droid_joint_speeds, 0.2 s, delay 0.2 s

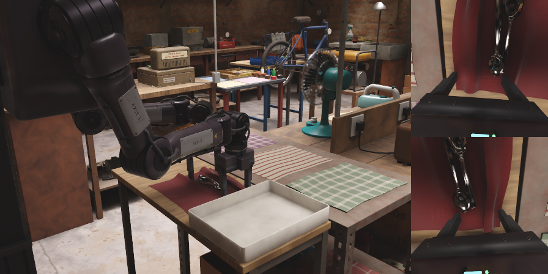R joints 18 -6 -18 72 7 -91 -78, 525 -82 13, 0 0 -100, 100 -1 0, 84. L joints 22 -4 -11 67 -36 -89 -43, 533 89 13, 0 0 -100, -100 1 0, 99. Torso joints 867. Base. Camera -176 -902 526, 56 77 -30, 80 -59 -3

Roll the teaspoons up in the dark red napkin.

[0.03, -0.01, 0.01, -0.04, -0.01, 0.01, 0.00, 0.02, 0.04, 0.00, -0.01, -0.05, 0.01, 0.02, -0.01, 0.02, 0.000, 0.000, 0.000, 0.00]
